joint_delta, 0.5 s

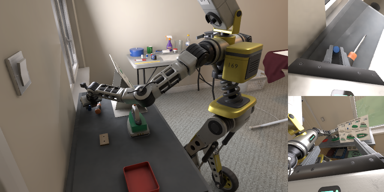R joints 11 50 25 114 -38 89 -35, 317 -248 356, 0 100 -7, 98 -2 -17, 110. L joints 23 56 -7 60 73 -53 149, 535 577 37, 66 -4 -75, -5 -100 0, 20. Torso joints 399. Base. Camera -467 956 574, 70 -57 -43, -64 -76 -4

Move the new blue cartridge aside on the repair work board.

L500507502512498492511480 B500500500
